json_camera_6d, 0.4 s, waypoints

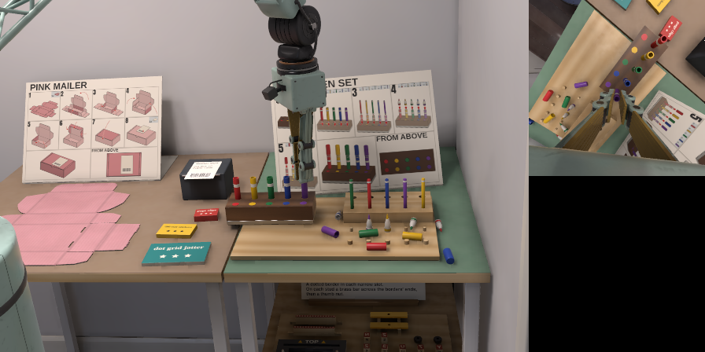R 91 -11 1636, 8 92 38, -36 -33 87, 13. Base. Camera 1519, -9 -92 -38
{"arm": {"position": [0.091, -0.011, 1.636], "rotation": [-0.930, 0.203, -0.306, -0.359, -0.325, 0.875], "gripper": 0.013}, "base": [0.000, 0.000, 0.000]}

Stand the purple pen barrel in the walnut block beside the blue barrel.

{"arm": {"position": [0.092, -0.001, 1.640], "rotation": [-0.930, 0.203, -0.306, -0.359, -0.326, 0.875], "gripper": 0.000}, "base": [0.000, 0.000, 0.000]}
